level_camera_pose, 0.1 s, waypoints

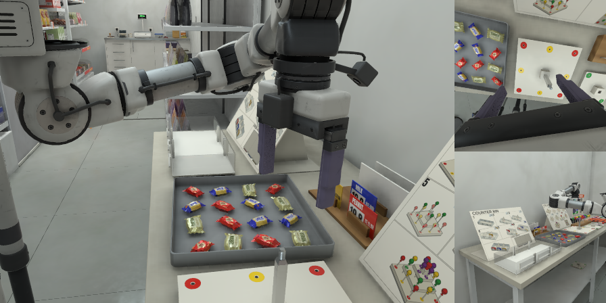R 89 192 421, 0 100 0, 52 0 -85, 102. Base. Camera 1247, 1 35 94, 100 -2 0
R522548355500600500552500415102 B500500500

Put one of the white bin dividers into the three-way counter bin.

R528550365500600500564500423070
